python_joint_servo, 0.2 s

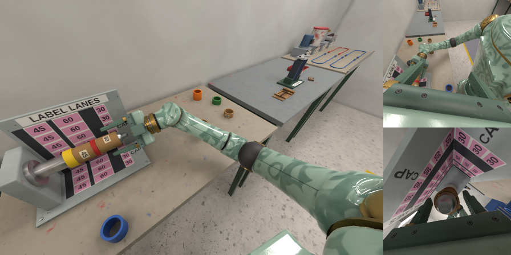R joints 59 16 -48 85 -93 60 56, 545 86 121, 2 98 -20, -63 -14 -76, 74. L joints 74 57 -6 131 -84 102 -46, 330 170 366, 11 -85 -52, -98 0 -21, 110. Torso joints 250. Base. Camera 180 -32 449, 67 -29 -69, -40 -92 0
right.servo_j([1.029, 0.275, -0.831, 1.484, -1.618, 1.050, 0.980])
right.gripper.move(0.074)
left.servo_j([1.297, 0.987, -0.110, 2.287, -1.466, 1.777, -0.810])
left.gripper.move(0.110)
torso.move(0.250)
base.move(0.000, 0.000, 0.000)

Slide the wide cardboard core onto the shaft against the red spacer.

right.servo_j([1.029, 0.275, -0.831, 1.484, -1.618, 1.049, 0.980])
right.gripper.move(0.076)
